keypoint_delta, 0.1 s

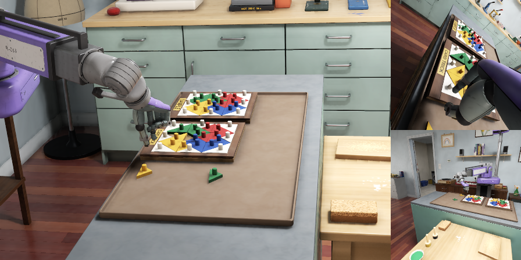R -153 617 1518, 1 100 1, 44 -1 90, 7, tips 15 29 122, 15 66 123, 6 36 86, -9 31 76, -18 32 70. Base. Camera 688, -2 37 93, 100 6 0

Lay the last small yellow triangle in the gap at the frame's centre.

R489510451498499493498499503t500500500i500500500m500500501r500500502l500501501 B500500500
